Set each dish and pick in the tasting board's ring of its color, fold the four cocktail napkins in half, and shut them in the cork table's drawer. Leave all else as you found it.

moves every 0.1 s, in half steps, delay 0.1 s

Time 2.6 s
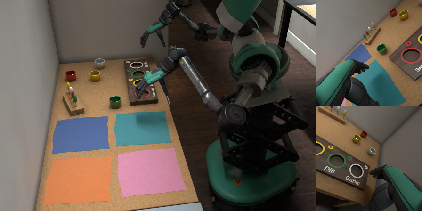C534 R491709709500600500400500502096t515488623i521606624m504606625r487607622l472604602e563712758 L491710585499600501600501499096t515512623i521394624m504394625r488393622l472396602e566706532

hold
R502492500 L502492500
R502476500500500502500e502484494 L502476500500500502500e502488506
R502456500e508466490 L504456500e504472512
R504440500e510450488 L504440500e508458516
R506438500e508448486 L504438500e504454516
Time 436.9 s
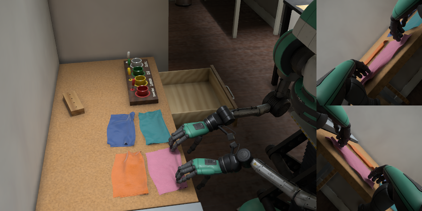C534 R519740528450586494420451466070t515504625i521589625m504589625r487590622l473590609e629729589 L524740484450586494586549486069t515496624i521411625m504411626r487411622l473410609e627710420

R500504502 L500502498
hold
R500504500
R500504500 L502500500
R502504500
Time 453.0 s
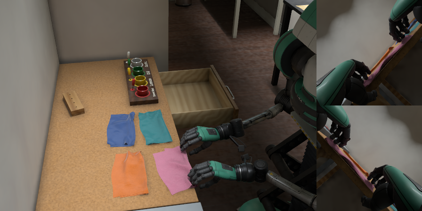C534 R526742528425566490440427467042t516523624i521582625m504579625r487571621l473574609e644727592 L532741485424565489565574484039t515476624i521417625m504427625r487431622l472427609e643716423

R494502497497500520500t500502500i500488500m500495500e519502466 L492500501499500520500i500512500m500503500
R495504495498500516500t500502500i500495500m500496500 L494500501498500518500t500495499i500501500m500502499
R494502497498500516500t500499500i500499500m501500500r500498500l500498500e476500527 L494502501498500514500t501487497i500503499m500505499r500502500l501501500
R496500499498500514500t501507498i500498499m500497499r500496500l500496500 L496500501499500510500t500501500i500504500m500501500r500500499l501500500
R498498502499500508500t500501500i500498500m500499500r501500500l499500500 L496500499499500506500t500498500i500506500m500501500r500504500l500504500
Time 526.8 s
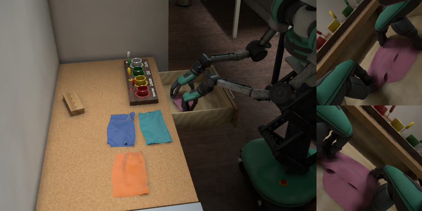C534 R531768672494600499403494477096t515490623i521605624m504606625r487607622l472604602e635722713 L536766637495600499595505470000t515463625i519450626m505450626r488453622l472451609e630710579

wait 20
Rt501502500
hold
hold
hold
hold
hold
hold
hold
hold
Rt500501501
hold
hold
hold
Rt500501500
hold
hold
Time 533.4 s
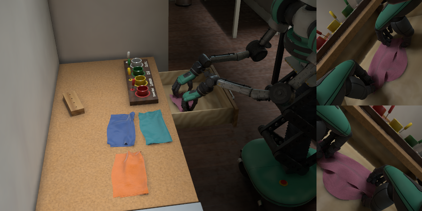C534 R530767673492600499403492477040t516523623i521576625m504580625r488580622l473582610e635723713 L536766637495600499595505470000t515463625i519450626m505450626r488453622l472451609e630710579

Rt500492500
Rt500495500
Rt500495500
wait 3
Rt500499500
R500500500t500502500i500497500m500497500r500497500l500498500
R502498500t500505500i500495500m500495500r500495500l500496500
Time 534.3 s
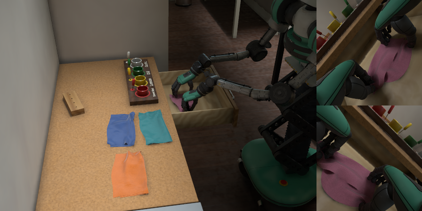C534 R530767673492600499403492477061t515508624i521584625m504584625r488585622l473588609e635722713 L536766637495600499595505470000t515463625i519450626m505450626r488453622l472451609e630710579

R504494502499498504500m500495500
R503488504499498506500t500505500i500495500m500495500r500495500l500497500
R505482505499496506500t500505500i500497500l500496500
R503480506499496506500t501500500i500499500m500499500l500496500
R501482508499496508500t500505500i500497500m500498500r500494500l500492500
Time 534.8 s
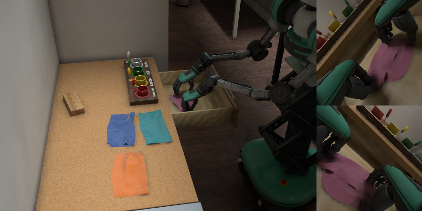C534 R531764674488599498404488475048t515514624i521577626m504577625r488578622l473581610e637723715 L536766637495600499595505470000t515463625i519450626m505450626r488453622l472451609e630710579

R495488507499496508500t500501500i500499500m500499500r500500499l500500499
R493492507501494506500t500505500i500497500r500497500l500497500
R489496511501494506500t500501500i500501500m500501500r500503500l500503500
R487500510501494506500
R485500510499496506500t500499500
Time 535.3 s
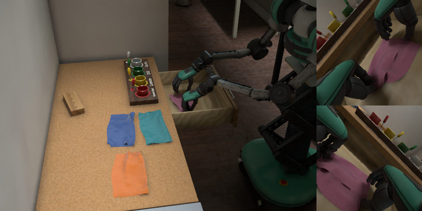C534 R529762676483598498406483471044t515517624i521576626m504577625r488576622l473578609e638722718 L536766637495600499595505470000t515463625i519450626m505450626r488453622l472451609e630710579

R485500510499496506500
R487500508499496506500
R491500507499496504500
R493498505499498504500
R496500503
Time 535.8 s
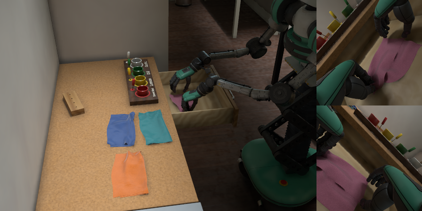C534 R526762678478598497408479468045t515517624i521577626m504577625r488577622l473579609e636721720 L536766637495600499595505470000t515463625i519450626m505450626r488453622l472451609e630710579

hold
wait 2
R500500500
R498504500
R494508499
R492510499
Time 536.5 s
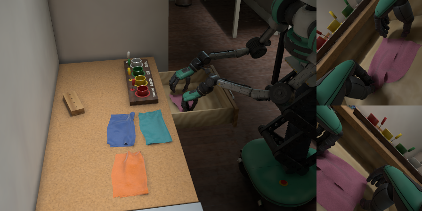C534 R525763678478597497408478468045t515517624i521577626m504577625r488577622l473579609e636721720 L536766637495600499595505470000t515463625i519450626m505450626r488453622l472451609e630710579

R492510499
R494510499
R494506499
R496504499
hold
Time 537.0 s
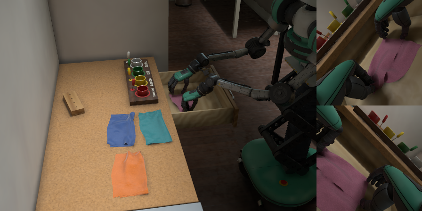C534 R523765678478597497408478468045t515517624i521577626m504577625r488577622l473579609e634721719 L536766637495600499595505470000t515463625i519450626m505450626r488453622l472451609e630710579

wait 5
R500502500
hold
R500504500
hold
hold
hold
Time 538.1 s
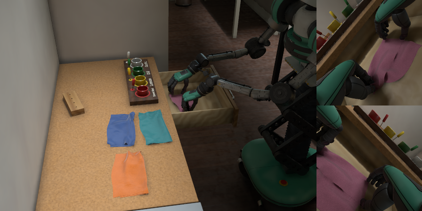C534 R523766678478597497408478468045t515517624i521577626m504577625r488577622l473579609e634721718 L536766637495600499595505470000t515463625i519450626m505450626r488453622l472451609e630710579

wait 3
R502502500
R504504501
R506504503t500499500
R510502503
R514502504
R516504504
R514504504t500497500
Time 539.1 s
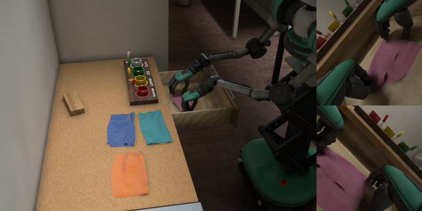C534 R524766678478597497408478468044t515518624i521577626m504577625r488577622l473579609e636721719 L536766637495600499595505470000t515463625i519450626m505450626r488453622l472451609e630710579

R514504504
R514504504t500496501
R516502502
R514504502t500495501
R512504504
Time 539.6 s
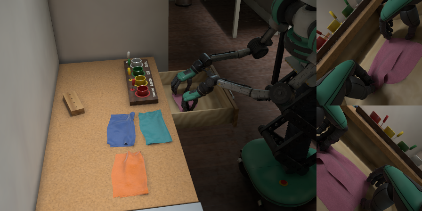C534 R528766679478597497408478468044t515518624i521577626m504577625r488577622l473579609e639722721 L536766637495600499595505470000t515463625i519450626m505450626r488453622l472451609e630710579

R508504503t501495500
R506504503
Rt501495500
hold
R502504500
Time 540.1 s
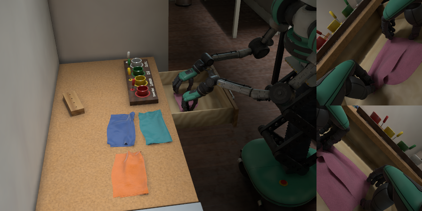C534 R530766679478597497408478468046t515516624i521577626m504577625r488577622l473579609e640722722 L536766637495600499595505470000t515463625i519450626m505450626r488453622l472451609e630710579

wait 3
L500502500500500498500
L500504500501502496500
L498504500501502494500
L498504500501500494500
L500504500
L502504500500500498500
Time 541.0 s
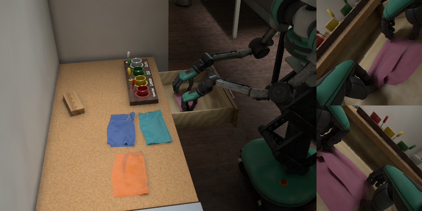C534 R530766679478597497408478468046t515516624i521577626m504577625r488577622l473579609e640722722 L536767637498600500595502469000t515464625i519450625m505450626r488453622l472451609e629710580

L502502500500500498500
L500504500
Rt501496501
hold
hold
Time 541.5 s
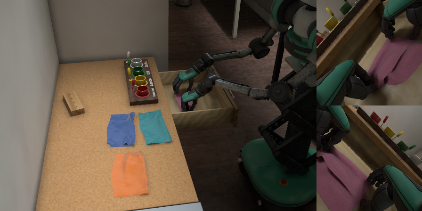C534 R530766679478597497408478468046t515516625i521577626m504577625r488577622l473579609e640722722 L536767637499600500595501470000t515464625i519450625m505450626r488453622l472451609e629709580

Lt502480492i501509496m500504497r500497501l500497501
Rt501496500 L502502498t501497497i502494500m499490500r499489501l498486502
Lt500516499i502480501m499475501r498470502l499473501
Lt500523500i501475500m500473501r499469501l499473500
Lt500524500i500477499m500480499r501480499l502482498
Lt500512500i500479498m501485498r502492498l502492498
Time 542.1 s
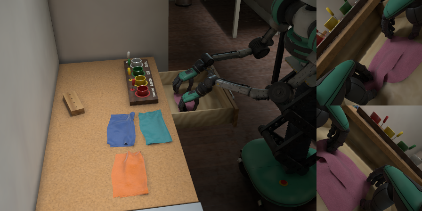C534 R530766679478597497408478468046t515516625i521577626m504577625r488577622l473579609e640722722 L536767636499600500595501470035t515478625i521430626m504427626r486424624l470424611e629710580

Li500485498m500491498l502496499
Li500496500m500498500
Li500504501m500503501
hold
L500500500i500504501
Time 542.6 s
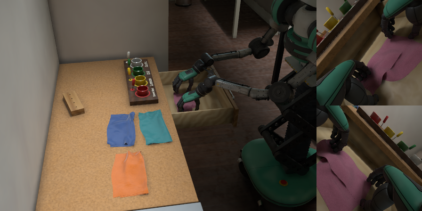C534 R530766679478597497408478468046t515516625i521577626m504577625r488577622l473579609e640722722 L536767636499600500595501470052t515486624i521418625m504419625r488420622l473418609e629710580

Rt501497500 L500502500
L500504498
hold
L502504496
hold
Rt500497500 L502504496i500501500
hold
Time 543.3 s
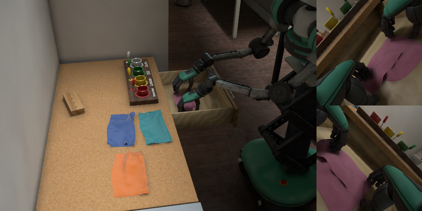C534 R530766679478597497408478468046t515516624i521577626m504577625r488577622l473579609e640722722 L536767636499600500595501470051t515486624i521420626m504420625r488420622l473418609e629710580

L502504496
Lm499501500
L502504496i500502499
L501504496
L501504494
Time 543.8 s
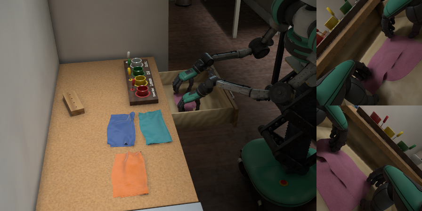C534 R530766679478597497408478468046t515516624i521577626m504577625r488577622l473579609e640722722 L537767636499600500595501470050t515486624i521420625m504421625r488420622l473418609e630710579

hold
L502504496
L502504496i500500501m500499500
hold
Rt500497501 Li500500501
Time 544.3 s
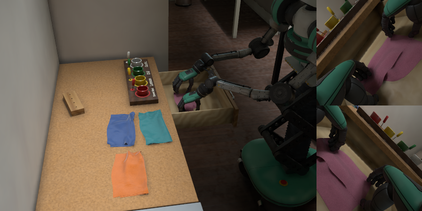C534 R530766679478597497408478468046t515516624i521577626m504577625r488577622l473579609e640722722 L537768635499600500595501470050t515486624i521421625m503421625r488420622l473418609e630710579

hold
hold
L500496498500502500500t500495500i500505500m501505500r500505500l500504500
L502492498i500506500
L502480502500504500500t500495500r500505500l500504500
Rt501497500 L505470507498506500500t500496500i500506500m500504500r500506500l500504500
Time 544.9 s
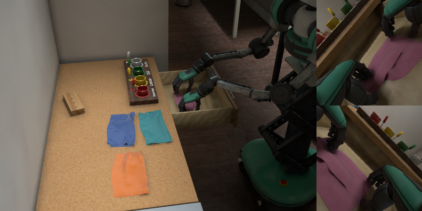C534 R530766679478597497408478468046t515516625i521577626m504577625r488577622l473579609e640722722 L537767635499600500595501469042t515482624i521426626m504425625r488424622l472422609e630710578

L506468513498510500500t500496500i500506500m500504500r500506500l500504500
L510478517500512500500t500496500i500506500m500504500r500506500l500504500
L508488519500514500500t500496500i500506500m500504500r500506500l500505500
L508494517500514500500t500496500i500506500m500504500r500506500l500505500
L508498519500516498500t500496500i500506499m500504500r500506500l500505500
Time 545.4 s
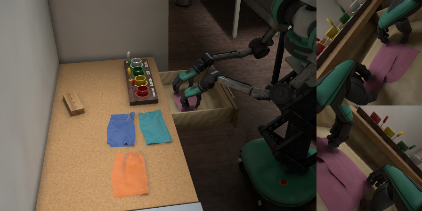C534 R530766679478597497408478468046t515516625i521577626m504577625r488577622l473579609e640722722 L539761638498600499592501460029t515477624i521434626m504430625r488433622l472428609e630709577

L511498524500516498500t500496500i500507499m500504500r500506500l500505500
L511498526500516500500t500495500i500506500m500504500r500506500l500505500
L513498528500516500500t500495500m500504500r500506500l500505500
L511498526500516500500t500495500i500503500m500504500l500506500
L511498526500516500500t500495500m500504500l500506500
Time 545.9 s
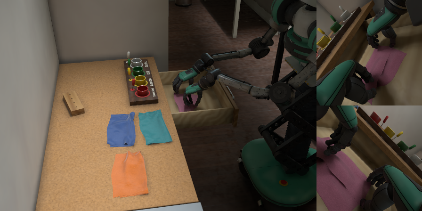C534 R530766679478597497408478468046t515516624i521577626m504577625r488577622l473579609e640722722 L542761644499600499585501447016t515470624i521443626m504437625r488442622l472436609e629709578

L509500521500514500500t500495500m500504500
Rt500498500 L509502521500514500500t500495500m500504500
L511506524500514500500t500496500m500504500
L512510530500512500500t500495499i500503500m500501500
L514516534500510500500t500498500i500501500m500501500
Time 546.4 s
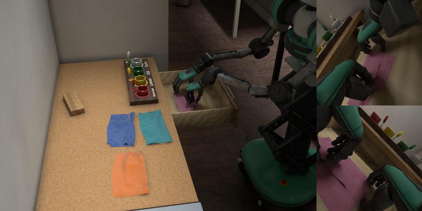C534 R530766679478597497408478468046t515516624i521577626m504577625r488577622l473579609e640722722 L545761651498600499577501437004t515463624i521444625m504443625r488443622l472441609e628709580

L512520534500510500500t500495499i500502500
Rt501498500 L511520528500508498500t499501500i500499500m500502500
L507516523502508498500
L504512515
L503508510i500499500
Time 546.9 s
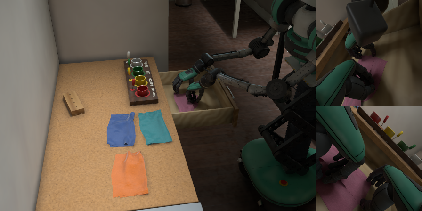C534 R530766679478597497408478468046t515516624i521577626m504577625r488577622l473579609e640722722 L547765657499600500573501431002t515462624i521445625m504444625r488443622l472441609e628709584

hold
hold
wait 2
L500502500
L500504500
L500506500498502500500
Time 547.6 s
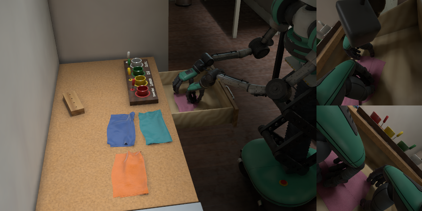C534 R530766679478597497408478468046t515516624i521577626m504577625r488577622l473579609e640722722 L548766658499600500573501431003t515463624i521444625m504444625r488443622l472441609e628709585

L500506500
L500506500
Rt500498501 L500508500
L500508500
L500508498
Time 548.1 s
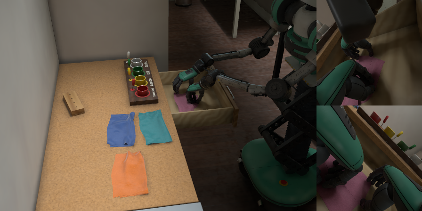C534 R530766679478597497408478468045t515517625i521577626m504577625r488577622l473579609e640722722 L547768658499600500572501431003t515463624i521445625m504444625r488443622l472441609e628709586

L500508498500500500500
hold
Lt501499500i500498501
Rt501497500
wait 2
Li500497501
Lt500500501
R500504502 Li500496501
hold
R499504506
R499504510 Lt500501500
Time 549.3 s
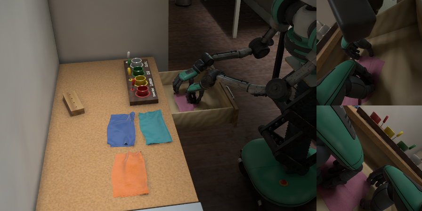C534 R530766679478597497408478468045t515517625i521577626m504577625r488577622l473579609e640722722 L547768658498600500572501431002t515461625i521444625m504444625r488443622l472441609e628709586

R498504514
R498504514t499497500 Lt500502500
R498504516
R498504516t498497500 Li501497501
R498504516 Lt500502500
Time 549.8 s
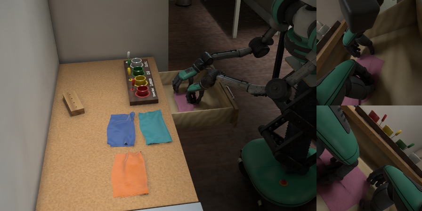C534 R530766682478597497408478468046t516516625i521577626m504577625r488577622l473579609e641722723 L547768659498600500572501431002t515462624i521444625m504444625r488443622l472441609e628709586

R498502514t498498500
R500504516t498498500
R500504516t498499500
R498504514
R499502510t498499500
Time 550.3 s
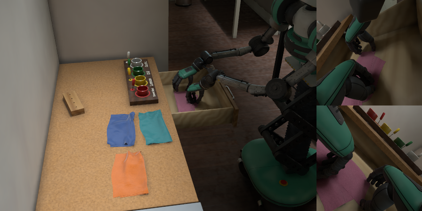C534 R529766686478597497408478468047t515515624i521577626m504577625r488577622l473579609e641721726 L547768658498600500572501431003t515463624i521444625m504444625r488443622l472441609e628709586

R499502508
R499504506 Lt499500500
Rt499499500
hold
Rt499500500
Li500497501
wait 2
R498506502500500498500t500499500
R496508501501500494500 Li500497502
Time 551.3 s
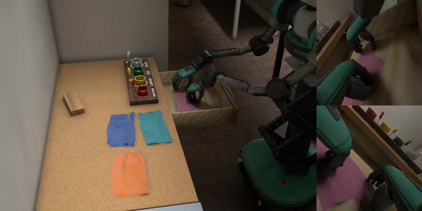C534 R529766687478597497408478468046t514516624i521577626m504577625r488577622l473579609e641721726 L547768658498600500572501431003t514463624i521444625m504444625r488443622l472441609e628709586

R496510501501500490500 Lt501499501
R494510501502502486500t499500500 Lt501499500
R494510501502502482500 Li500496501
R494510499503502480500
R496510499502502484500
